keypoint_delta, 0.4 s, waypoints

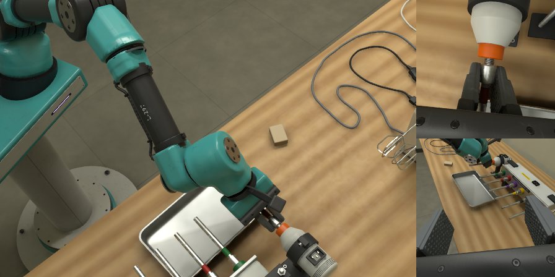R -482 689 331, 96 21 18, 24 -31 -92, 94. L 24 886 403, 51 82 -28, -75 25 -62, 17. Camera 978, -9 82 56, 99 11 0

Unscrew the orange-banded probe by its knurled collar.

L528498524456492462432516442
